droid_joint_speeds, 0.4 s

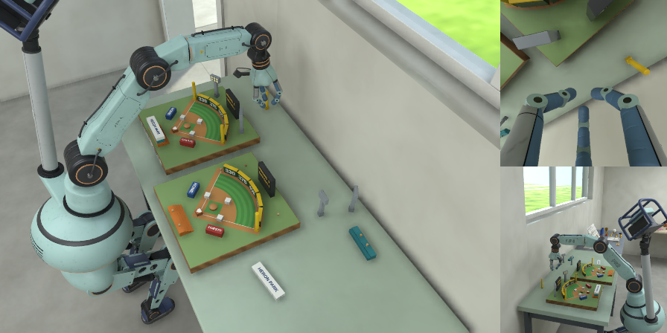R joints 13 27 56 -3 78 -22, 590 -153 141, 9 -12 -99, 98 17 7, 27, tips 0 -21 147, 19 11 147, -19 11 147. Torso joints 109. Base. Camera -220 -1094 1154, 41 53 -74, 78 -62 -1

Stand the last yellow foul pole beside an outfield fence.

[-0.32, 0.43, -0.80, -0.01, 0.24, -0.02, 0.81, 0.000, 0.000, 0.000, 0.000, 0.000, 0.000, 0.000, 0.000, 0.000, 0.000, 0.000, 0.000, 0.000]
